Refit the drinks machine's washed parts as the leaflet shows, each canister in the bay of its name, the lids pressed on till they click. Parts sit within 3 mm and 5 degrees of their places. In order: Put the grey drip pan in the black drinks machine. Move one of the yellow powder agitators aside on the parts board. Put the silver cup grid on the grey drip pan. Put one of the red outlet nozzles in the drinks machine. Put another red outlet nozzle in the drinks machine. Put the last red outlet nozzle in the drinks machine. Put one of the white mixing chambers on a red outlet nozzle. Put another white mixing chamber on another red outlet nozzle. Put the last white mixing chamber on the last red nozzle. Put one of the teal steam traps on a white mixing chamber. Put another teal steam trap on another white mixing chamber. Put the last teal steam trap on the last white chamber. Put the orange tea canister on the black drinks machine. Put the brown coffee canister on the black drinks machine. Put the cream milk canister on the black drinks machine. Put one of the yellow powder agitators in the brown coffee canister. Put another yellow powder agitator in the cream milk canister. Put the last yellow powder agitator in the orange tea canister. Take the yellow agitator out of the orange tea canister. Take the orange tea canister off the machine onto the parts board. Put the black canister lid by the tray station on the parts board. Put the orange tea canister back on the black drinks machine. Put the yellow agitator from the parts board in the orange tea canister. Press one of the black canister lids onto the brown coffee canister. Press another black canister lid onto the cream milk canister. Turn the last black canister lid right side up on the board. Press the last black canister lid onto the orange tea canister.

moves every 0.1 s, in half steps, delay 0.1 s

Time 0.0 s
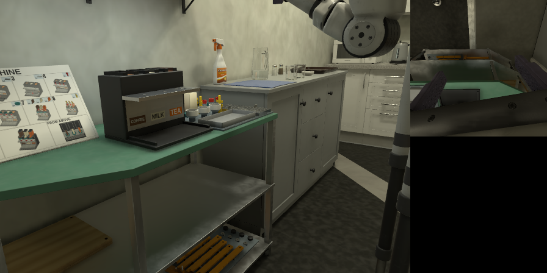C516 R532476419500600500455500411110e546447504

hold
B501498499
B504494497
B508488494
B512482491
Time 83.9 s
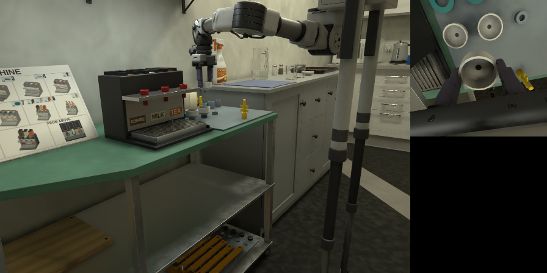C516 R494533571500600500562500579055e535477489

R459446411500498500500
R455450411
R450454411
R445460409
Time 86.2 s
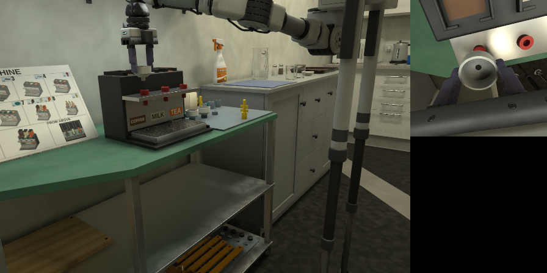C516 R448514500500600500561500579055e535474489

hold
hold
R499522503
R500546504
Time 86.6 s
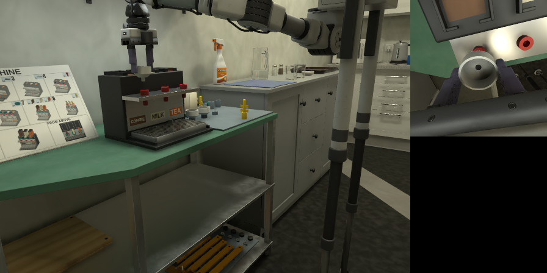C516 R448515500500600500561500579055e535475489

R500556504
R501546502
R502528499
hold
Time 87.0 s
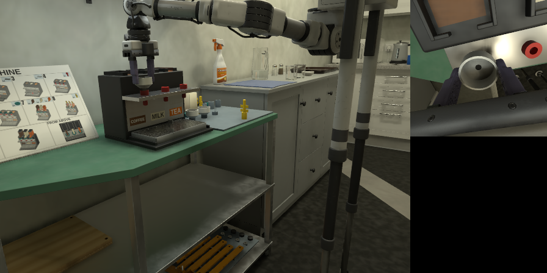C516 R448525501500600500561500579055e536479487

R500504500
hold
R500504500500500500513
hold
hold
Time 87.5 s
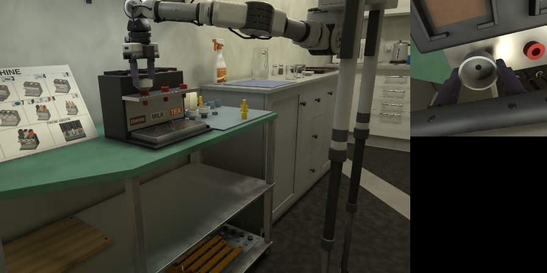C516 R448525501500600500561500579055e536480487

hold
hold
hold
hold
hold
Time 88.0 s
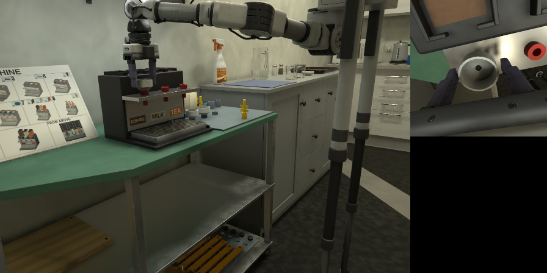C516 R448526501500600500561500579068e536480486

R500478500
R502456503
R515444523
R531448547500500500503
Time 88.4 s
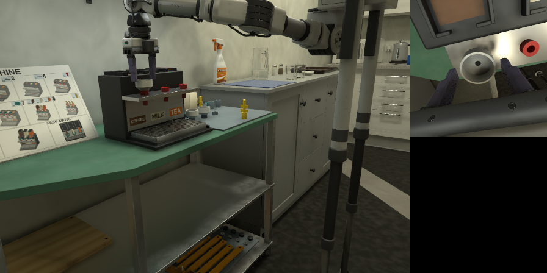C516 R448520502500600500561500579068e536478487

R546458566
R553472578
R560490583
R564500586e514500483
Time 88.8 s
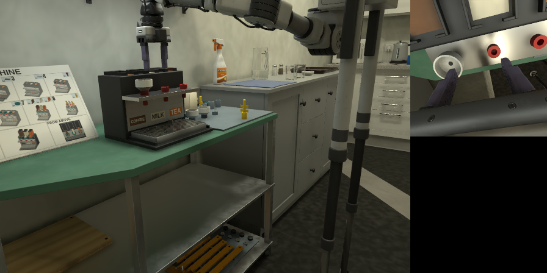C516 R460513518499600500561501579071e541472483

R566512585e512506484
R565524583e506508490
R564530581e503508494
R564534581e496512500
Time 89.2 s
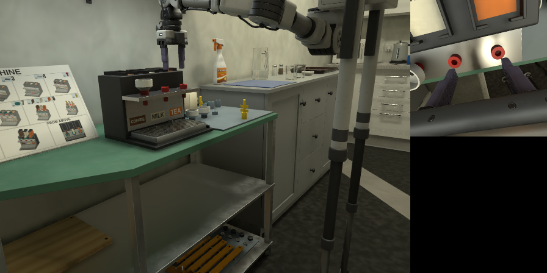C516 R473517536499600500561501579071e542473481

R563534584
R560536583
R554538584
R550542585499500498500
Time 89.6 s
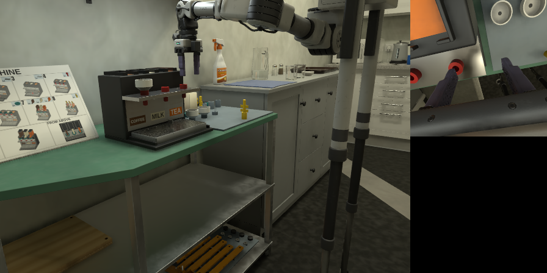C516 R485524553499600500561501579071e540475483

R541550585
R533558583
R524564583502500499500
R518568582
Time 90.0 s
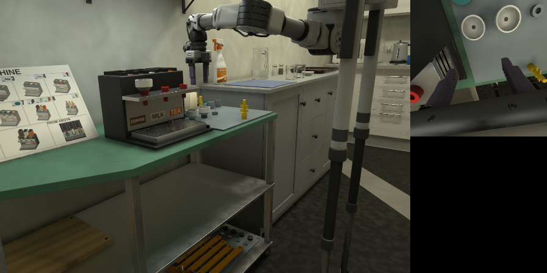C516 R492536571500600499561500579071e533479492

R510570579
R508570576
R506558563
R503544546
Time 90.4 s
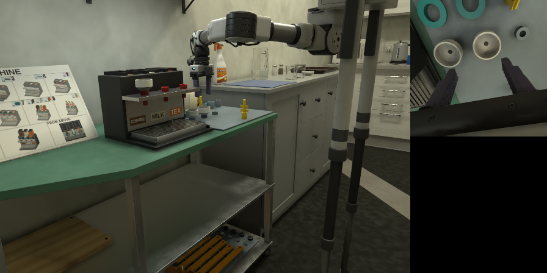C516 R494550586501600499561500579071e525485503

R500524525
hold
hold
hold
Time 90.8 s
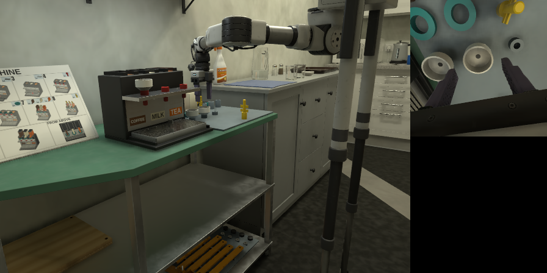C516 R494553590500600500561500579071e524487506

hold
hold
hold
R499498498
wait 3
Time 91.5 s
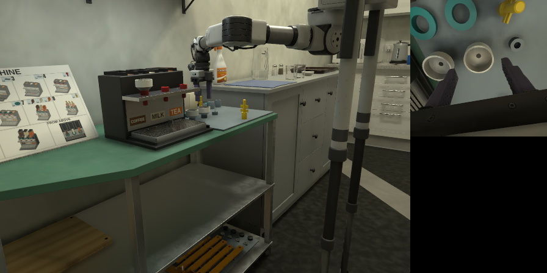C516 R494553589500600500561500579071e524487506

R500516500
R500532500
R500542500
R500542500
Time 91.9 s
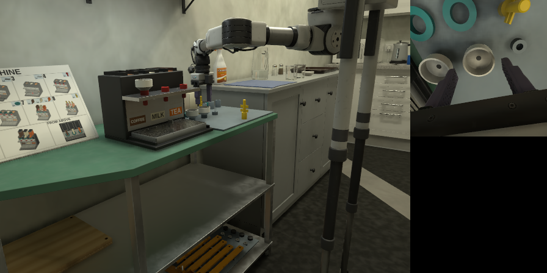C516 R493558589500600500561500579071e524490506

R502540499
R500534500
R500522500
hold
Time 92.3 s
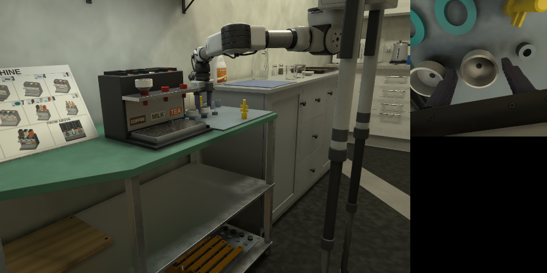C516 R493565589500600500561500579071e523493506

hold
R499498498500500500460
R500500500500500500460
R500500500500500500460
R500500500500500500460
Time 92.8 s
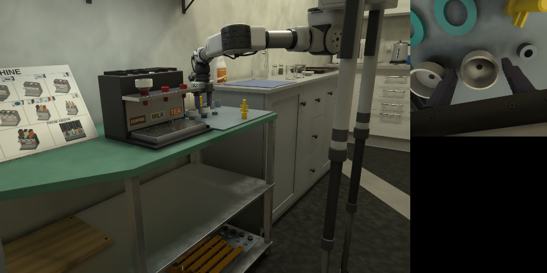C516 R493566589500600500561500579060e523493506

R500500500500500500460
R500500500500500500490
R500500500500500500490
R500500500500500500490
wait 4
R500478500e501498497
R500456496
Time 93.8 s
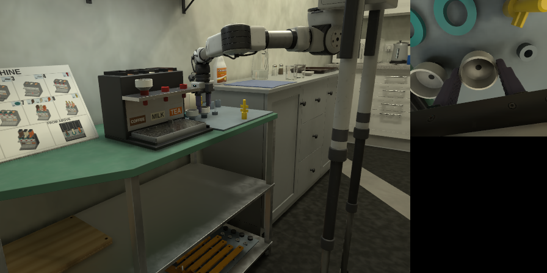C516 R493565589500600500561500579055e523493506

R497434483
R498424467
R497418449
R496418436
